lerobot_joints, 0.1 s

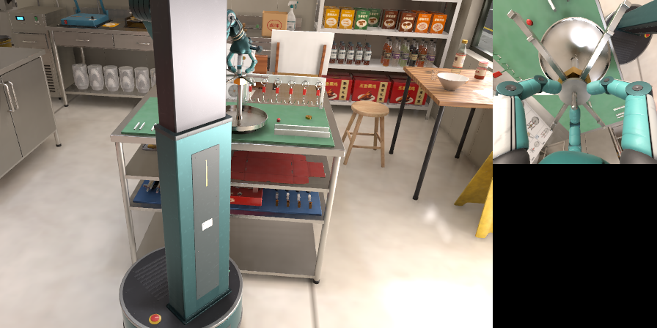R joints 77 32 108 -20 -103 -159, 151 -465 1057, 0 -1 -100, 32 95 0, 43, tips 0 -31 137, 25 14 137, -26 15 137. Torso joints 745. Base. Camera -1051 719 1558, 61 -63 -49, -70 -71 4
{"j1.pos": 76.9, "j2.pos": 32.3, "j3.pos": 107.7, "j4.pos": -20.1, "j5.pos": -103.2, "j6.pos": -159.5, "grip.pos": 29, "thumb_x.pos": 0.0, "thumb_y.pos": -31.4, "thumb_z.pos": 137.3, "index_x.pos": 24.9, "index_y.pos": 14.3, "index_z.pos": 137.0, "middle_x.pos": -26.0, "middle_y.pos": 15.0, "middle_z.pos": 137.1, "t1.pos": 745.1, "forward.pos": 0.0, "left.pos": 0.0, "turn_left.pos": 0.0}

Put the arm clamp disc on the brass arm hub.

{"j1.pos": 76.8, "j2.pos": 32.1, "j3.pos": 107.8, "j4.pos": -20.2, "j5.pos": -103.2, "j6.pos": -159.4, "grip.pos": 19, "thumb_x.pos": 0.0, "thumb_y.pos": -28.4, "thumb_z.pos": 136.3, "index_x.pos": 18.8, "index_y.pos": 11.3, "index_z.pos": 134.0, "middle_x.pos": -19.0, "middle_y.pos": 11.0, "middle_z.pos": 134.1, "t1.pos": 745.1, "forward.pos": 0.2, "left.pos": 0.0, "turn_left.pos": 0.0}
